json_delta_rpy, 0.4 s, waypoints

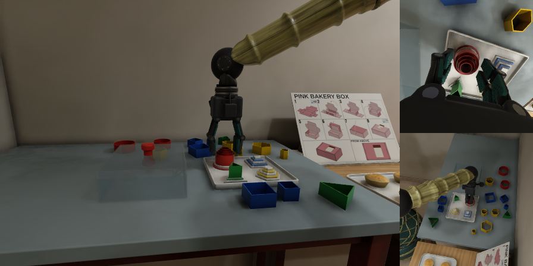R 735 -210 63, -1 -1 -100, -30 -95 1, 61. Camera 234 107 233, 88 -42 -21, -42 -91 1

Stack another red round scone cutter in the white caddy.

{"arm": {"position": {"x": 39.9, "y": 14.5, "z": 30.0}, "rotation": {"roll": -0.1, "pitch": 0.0, "yaw": 0.0}, "grip": 0.74}}
